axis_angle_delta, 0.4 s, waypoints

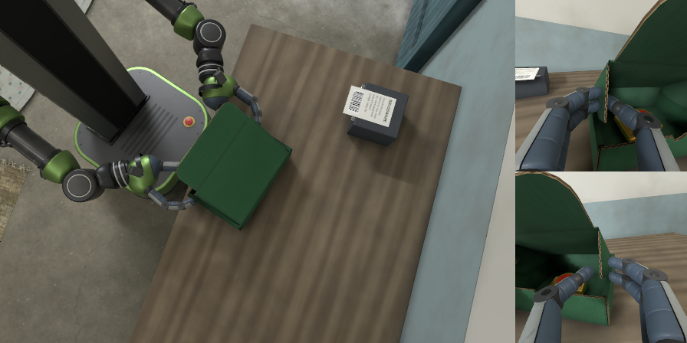R 497 -113 106, 97 22 -9, 23 -97 0, 21, tips 0 -20 145, 12 18 146, -12 18 146. L 520 98 107, 98 -18 -8, -19 -98 -1, 0, tips 0 9 144, 12 -6 145, -12 -7 146. Base. Camera 695 -127 929, -12 16 -98, 82 57 -1

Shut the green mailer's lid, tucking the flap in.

right position: -3.0 -3.8 1.5; rotation: -0.15 0.93 -0.34 14.4; gripper: 2.0; thumb: 0.0 0.1 0.0; index: 0.0 0.0 0.0; middle: 0.0 0.0 0.0
left position: 0.0 -0.2 -0.1; rotation: 0.13 0.93 -0.33 0.5; thumb: 0.0 -1.2 -0.5; index: 0.0 1.1 -0.5; middle: 0.0 1.0 -0.4
base: 0.0 0.0 0.0
